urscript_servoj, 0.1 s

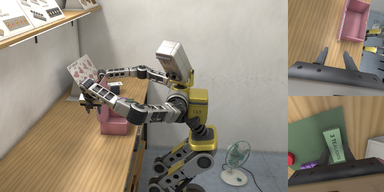R joints 99 23 -106 45 -84 88 -72, 615 -267 29, 5 -14 -99, 100 5 4, 41. L joints 118 56 -99 78 -53 93 -58, 483 276 197, 5 -47 -88, -100 -9 -1, 49. Torso joints 233. Base. Camera -35 1635 863, 16 -91 -37, -98 -18 0
servoj([1.7254, 0.4037, -1.8467, 0.7883, -1.4647, 1.5278, -1.2483]) # right
rq_move(159) # right
servoj([2.0632, 0.9798, -1.7249, 1.3543, -0.9286, 1.6277, -1.0203]) # left
rq_move(140) # left
set_torso([0.233])
set_base([0.000, 0.000, 0.0000])

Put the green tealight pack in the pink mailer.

servoj([1.7793, 0.3998, -1.8337, 0.7781, -1.4545, 1.5878, -1.2613]) # right
rq_move(165) # right
servoj([2.0636, 0.9813, -1.7247, 1.3561, -0.9287, 1.6276, -1.0200]) # left
set_base([0.000, 0.000, 0.0003])
